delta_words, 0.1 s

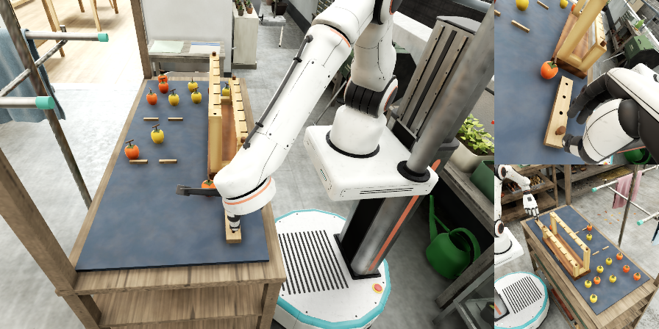R 7 587 487, -2 100 2, 13 -2 99, 30, tips 22 41 176, 34 91 178, 9 92 177, -14 57 94, -30 55 84. Base. Camera 1484, 4 64 76, 100 -6 0

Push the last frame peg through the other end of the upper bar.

R left 1 down 4 near 1 tipnear 1t500500500i500501501m500500500r500500500l500500500 B500500500
